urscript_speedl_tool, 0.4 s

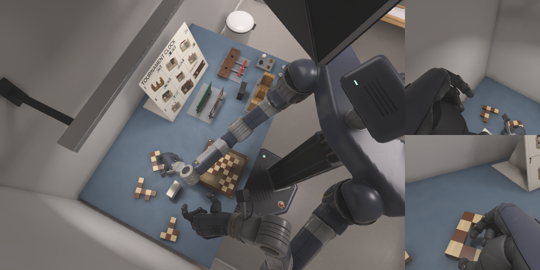R -179 1171 267, -54 83 -14, -26 0 97, 20, tips 15 23 124, 15 71 125, 6 44 74, -10 40 66, -22 39 60. L 3 706 56, -28 77 58, 90 0 43, 39, tips 15 -10 124, 16 -83 125, 6 -44 74, -10 -40 66, -22 -40 59. Base. Camera 1208, 2 94 34, 100 -2 0

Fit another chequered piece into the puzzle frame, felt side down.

speedl(in_tool([-0.021, -0.004, 0.035, 0.02, -0.01, 0.01]), a=5) # right
rq_move(224) # right
set_thumb([0.000, 0.008, 0.000]) # right
set_index([0.000, -0.010, 0.000]) # right
set_middle([0.000, 0.000, 0.000]) # right
set_ring([0.000, 0.000, 0.000]) # right
set_little([0.000, 0.000, 0.000]) # right
speedl(in_tool([0.000, 0.000, 0.000, 0.00, 0.00, 0.00]), a=5) # left
rq_move(152) # left
set_thumb([0.000, 0.000, 0.000]) # left
set_index([0.000, 0.000, 0.000]) # left
set_middle([0.000, 0.000, 0.000]) # left
set_ring([0.000, 0.000, 0.000]) # left
set_little([0.000, 0.000, 0.000]) # left
set_base([0.000, 0.000, 0.000])
